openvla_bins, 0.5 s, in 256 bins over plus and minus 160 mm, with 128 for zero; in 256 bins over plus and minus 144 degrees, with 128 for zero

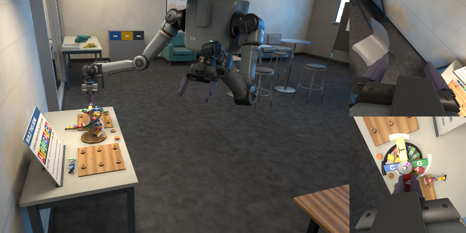R -547 -90 1699, 0 98 21, -98 4 -18, 17. L 69 -78 947, -37 86 -36, -89 -21 41, 94. Base. Camera 854, 4 -91 -40

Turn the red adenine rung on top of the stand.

127 129 128 128 128 128 88 128 128 128 128 128 128 255 128 128 128
